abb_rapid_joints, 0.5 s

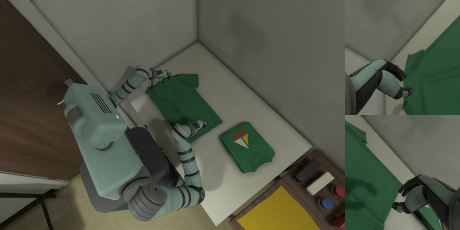R joints 33 20 -49 122 34 -121 100, 422 -40 860, 16 0 -99, 99 1 15, 26, tips 13 20 104, 18 59 105, 3 59 106. L joints 4 26 10 126 51 -94 38, 439 335 865, 14 0 -99, -99 -2 -14, 27, tips 13 -19 104, 17 -59 105, 4 -60 105. Torso joints 246. Base. Camera 207 -332 1859, 12 40 -91, 84 -53 -12
T_ROB_R: MoveAbsJ [32.8,19.6,-49.4,122.1,34.2,-121.5,100.2], vmax, fine, tool0;
T_ROB_R: g_MoveTo 26.5;
T_ROB_R: Set_thumb [12.6,19.9,104.5];
T_ROB_R: Set_index [17.6,58.8,105.4];
T_ROB_R: Set_middle [3.4,59.2,105.5];
T_ROB_L: MoveAbsJ [4.0,26.2,9.7,126.3,51.5,-93.8,38.5], vmax, fine, tool0;
T_ROB_L: g_MoveTo 27.0;
T_ROB_L: Set_thumb [12.7,-19.4,104.2];
T_ROB_L: Set_index [17.4,-58.6,105.5];
T_ROB_L: Set_middle [3.6,-59.5,104.7];
Set_torso [245.9];
Set_base [0.0,0.0,0.0];

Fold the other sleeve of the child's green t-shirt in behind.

T_ROB_R: MoveAbsJ [41.2,19.6,-44.4,107.8,41.4,-112.8,93.9], vmax, fine, tool0;
T_ROB_R: g_MoveTo 26.9;
T_ROB_R: Set_thumb [12.5,20.1,104.4];
T_ROB_R: Set_index [17.7,58.6,105.7];
T_ROB_R: Set_middle [3.4,59.2,105.6];
T_ROB_L: MoveAbsJ [22.5,25.1,3.4,106.6,49.6,-97.3,40.5], vmax, fine, tool0;
T_ROB_L: g_MoveTo 26.9;
T_ROB_L: Set_thumb [13.0,-18.8,104.0];
Set_base [0.1,0.1,0.0];
